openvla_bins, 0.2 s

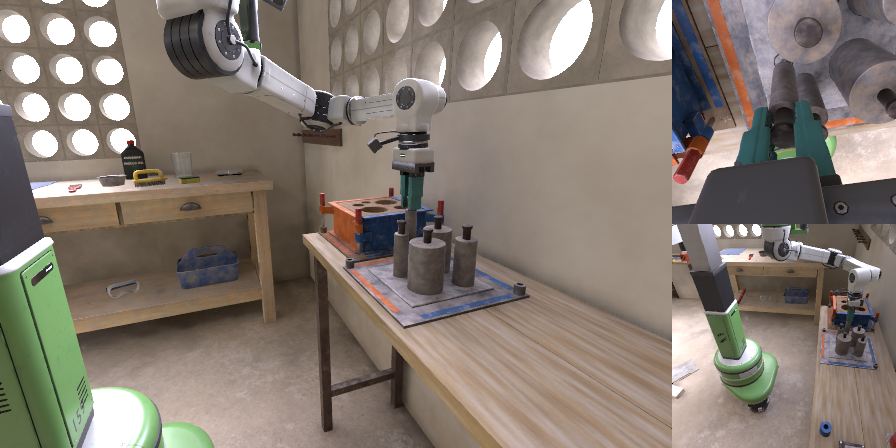R 171 -48 767, 2 96 27, 35 25 -90, 20. Base. Camera 335, -3 -96 -27

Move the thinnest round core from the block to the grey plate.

128 137 131 128 128 128 0 128 128 128
